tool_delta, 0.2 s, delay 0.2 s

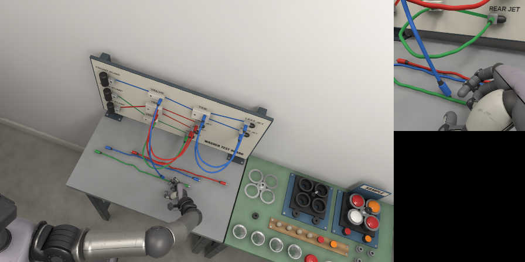R 28 1398 408, -71 65 27, 32 -3 95, 14, tips 14 21 91, 15 58 92, 5 37 62, -8 34 55. Base. Camera 1443, 10 89 44, 99 -11 0

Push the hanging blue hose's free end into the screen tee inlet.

R506539504484486511501t500500500m500500500r500500500 B500500500
